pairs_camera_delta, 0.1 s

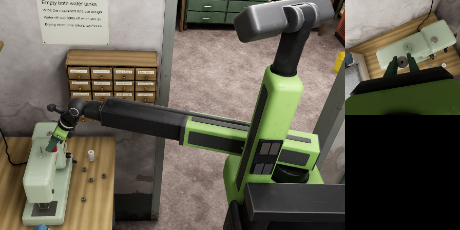R -495 124 1538, -57 60 56, 9 -63 77, 31. Camera 1470, 8 -76 -64

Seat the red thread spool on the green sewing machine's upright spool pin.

position x=-46 y=-18 z=+14 rotation rx=-0.2 ry=+3.1 rz=+3.3 grip=-31
